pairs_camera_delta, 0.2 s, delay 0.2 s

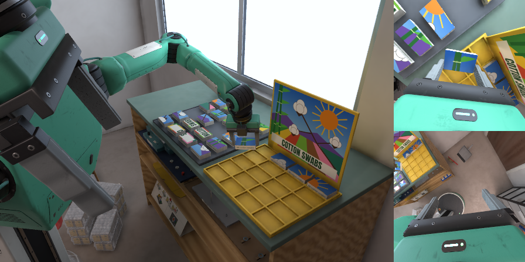R -88 19 273, 41 70 58, 16 57 -81, 110. L 178 41 1080, 20 71 68, 96 1 -29, 74. Base. Camera 673, -5 -86 -51

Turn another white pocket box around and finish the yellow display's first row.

R: position x=+0 y=+0 z=+0 rotation rx=+0.1 ry=+0.0 rz=+0.0 | L: position x=+60 y=-3 z=+11 rotation rx=+1.9 ry=+33.2 rz=+17.9 grip=-2 | base forward=+0 left=+0 turn_left=+0.0
